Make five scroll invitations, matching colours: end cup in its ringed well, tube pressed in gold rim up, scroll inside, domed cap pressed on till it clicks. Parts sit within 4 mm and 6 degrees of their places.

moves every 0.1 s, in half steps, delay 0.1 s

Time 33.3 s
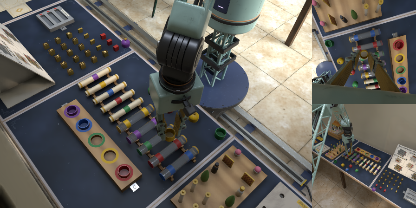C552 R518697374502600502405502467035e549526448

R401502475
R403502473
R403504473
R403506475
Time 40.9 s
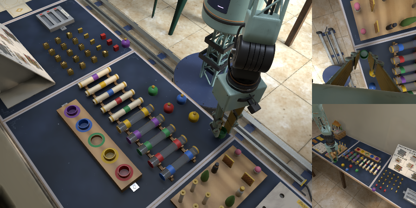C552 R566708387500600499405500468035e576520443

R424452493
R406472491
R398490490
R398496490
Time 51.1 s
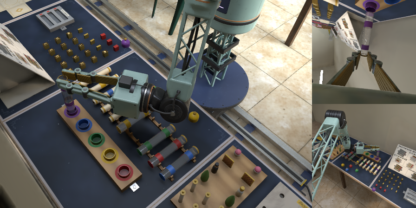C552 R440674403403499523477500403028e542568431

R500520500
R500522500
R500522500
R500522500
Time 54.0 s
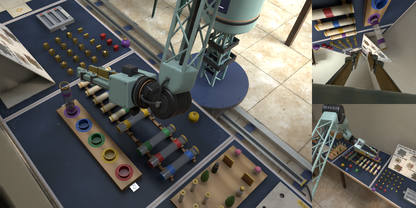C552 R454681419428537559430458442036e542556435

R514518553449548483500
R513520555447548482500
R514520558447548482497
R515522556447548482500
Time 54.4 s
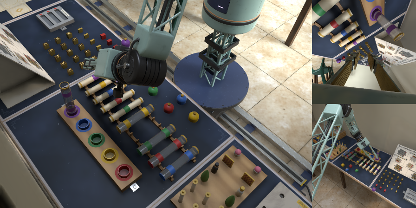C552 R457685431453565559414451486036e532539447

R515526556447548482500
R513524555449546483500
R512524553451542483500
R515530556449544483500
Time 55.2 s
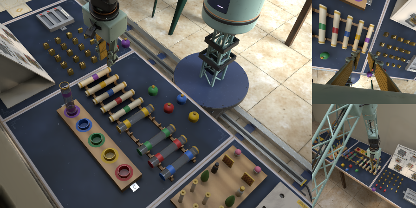C552 R464699454495599514426487566033e509512484

R501538517484512492500
R500524506493506496500
R501508503
R499500502
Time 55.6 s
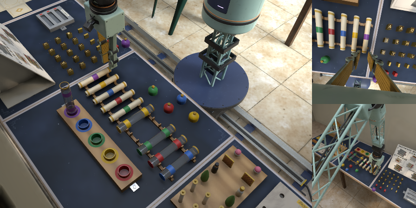C552 R464706459500600500434500575033e501514491

hold
hold
hold
R501518498
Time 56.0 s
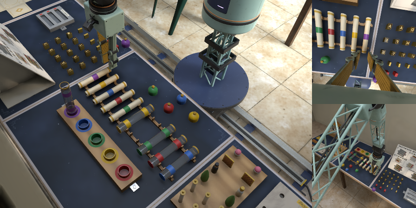C552 R464706459500600500434500575033e501514491

R501534498
R500538500
R501528503
R500516500
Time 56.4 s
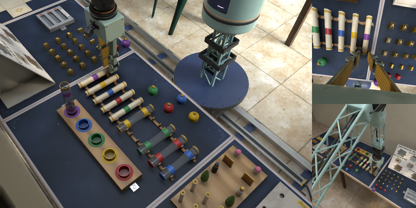C552 R464712459501600500434500575033e499519489

hold
hold
R502500501500500500478
hold
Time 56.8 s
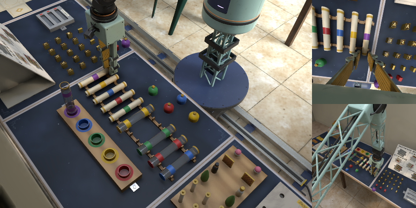C552 R464714459500600500434500575033e498520488

R500500500
hold
hold
hold
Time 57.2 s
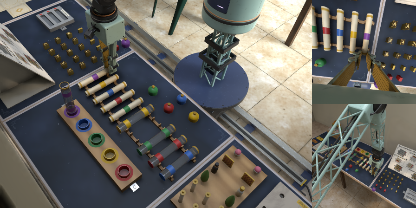C552 R464714459500600500434500575020e498520488

hold
hold
R500472500
R498444499502496501500
R495430496514488503500
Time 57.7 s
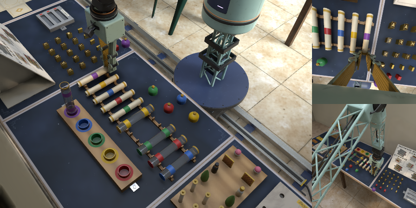C552 R464710459500600500434500575020e499519489

R491436490526480505500
R486434487535472508500
R481428483543464510500
R476426477551458513500
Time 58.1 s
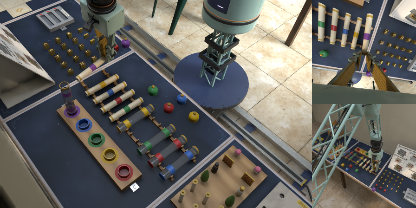C552 R462695457495599516422486561020e508511487

R476430473554458516500
R478434471551458517500
R478434465553456518500
R478434461555454519500
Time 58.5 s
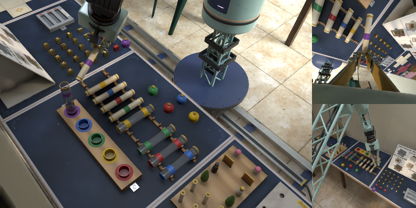C552 R457679451477587545410464524020e520513474

R478434454555452519500
R481434451557452519500
R482436447557450519500
R481438443557450519500
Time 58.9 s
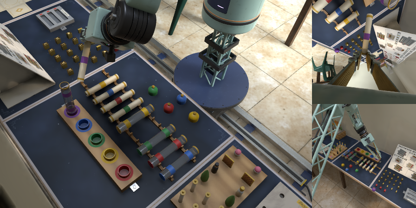C552 R453664441451563560414455477020e531521459

R485442440555452519500
R488446437553452518500
R488450437553452518500
R490454435551452517500
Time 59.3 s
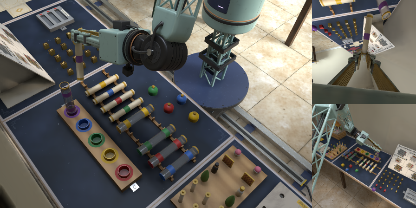C552 R449651428425533557434465433020e542530448

R490460431549452517500
R489462427549452517500
R481472426544458515500
R475486432536466512500
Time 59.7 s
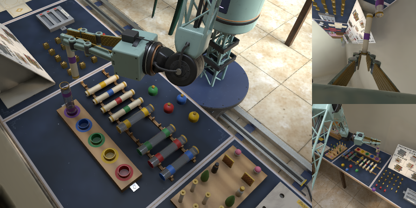C552 R447642413407508535464489407020e548535442

R469500447521478507500
R470508464
R481510481
hold
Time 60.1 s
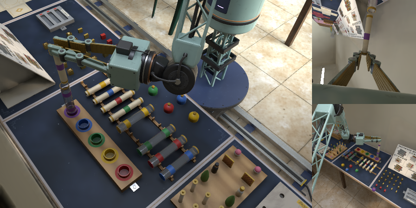C552 R440642404403500525475500403020e546541440

hold
hold
R500508500
R500516500
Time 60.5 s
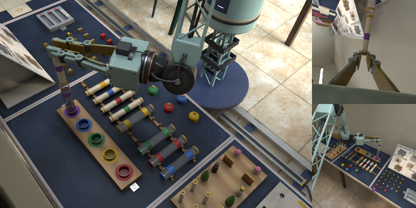C552 R440643403403500523477500403020e545541440

R500526500502500501500
R500532500
R500538500
R500542500
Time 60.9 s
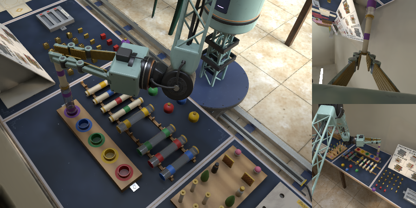C552 R440649403403500524476500403020e545546438

R500548500
R500554500
R500558500
R500564500
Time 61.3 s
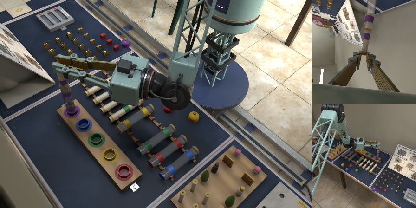C552 R440660403403499524476500403020e543555435

R500566500
R502564501
R500550500
R500536500
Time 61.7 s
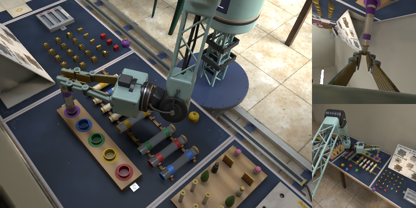C552 R440674403403499524476500403020e542567431

R500520500
hold
hold
hold
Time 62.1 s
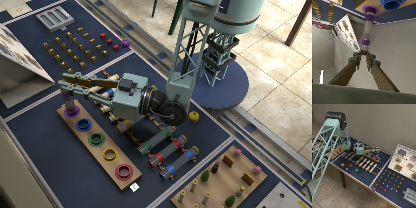C552 R440677403403499524476500403020e541571430

hold
R500500500500500500515
R500500500500500500514
hold
hold
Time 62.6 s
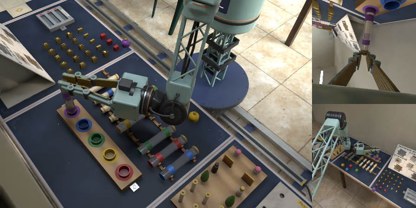C552 R440677403403500524476500403024e541571430

hold
hold
R511492498
R532478492
R560474485490510499500
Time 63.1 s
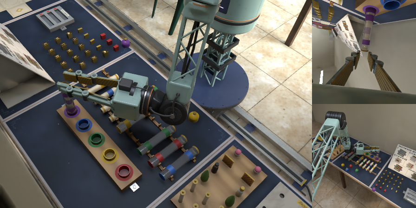C552 R441677403403500524476500403034e542570430

R582486477473526493500
R588500471462538489503
R586508472455544489500
R583516473451546488500
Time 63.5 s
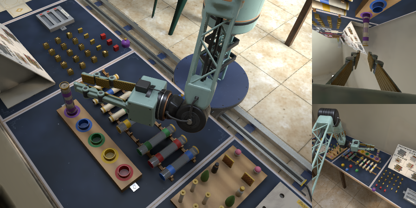C552 R457673399408509537462485409036e554566427

R581518473449546487500
R582518471449546487500
R582520471450546485500
R581522473450546485503
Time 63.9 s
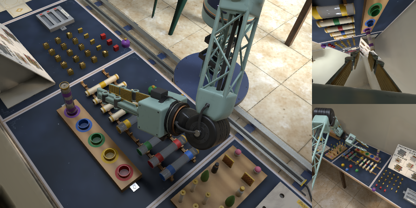C552 R476677393426534558433460437037e560565425

R584522472448548484500
R584526470448548484500
R584526470448546484500
R587526468448546484500
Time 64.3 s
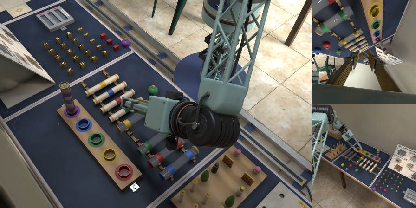C552 R494682386450562561415451480040e561559427

R591528468447548482500
R594530467447546482500
R594532465445546481500
R594534465445546481500
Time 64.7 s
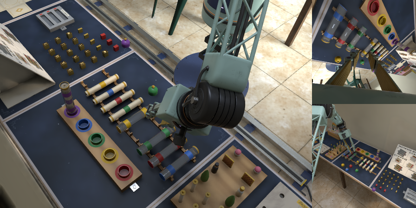C552 R514688380474585545412459526040e561546432

R593534464448546480500
R588538466450542481500
R575542471455536483500
R553542480467528486500
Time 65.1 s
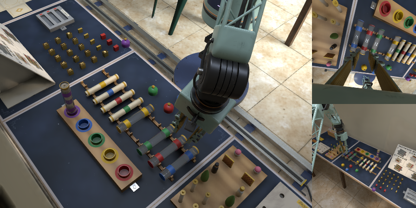C552 R535697372492598517424483563040e563531439

R532540488478518490500
R515530494488508492500
R503514497
R498504499497500497500
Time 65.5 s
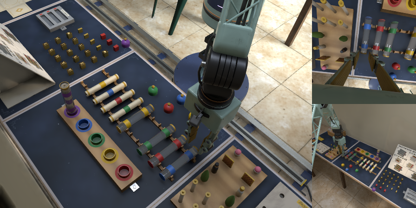C552 R543705369499600501434498575040e564529440

hold
hold
R502516501
R502532501
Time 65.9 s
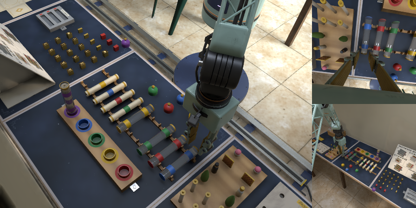C552 R543705369500600500434500575040e563529441

R502538501
R500532500
R500516500
hold
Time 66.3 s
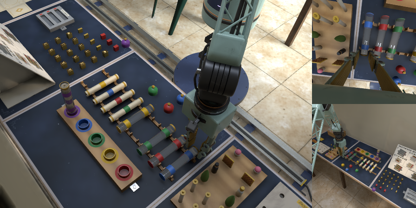C552 R543712369500600500434500575040e562534438

hold
R500500500498500499479
hold
R500500500500500500500
